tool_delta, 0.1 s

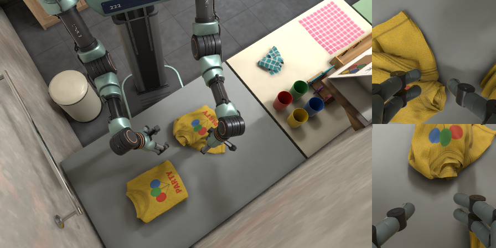R -99 1075 311, 41 87 29, 59 0 -81, 49, tips 0 -34 146, 12 33 147, -12 33 147. L 95 1098 296, -27 96 0, -58 -16 -80, 32, tips 0 25 146, 12 -24 147, -12 -24 147. Base. Camera 1197, 1 94 33, 100 -1 0

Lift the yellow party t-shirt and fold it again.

R500500500500500500501t500500500i500500500m500500500 L505499496504502482501t500501499i500499500m500499500 B500500500
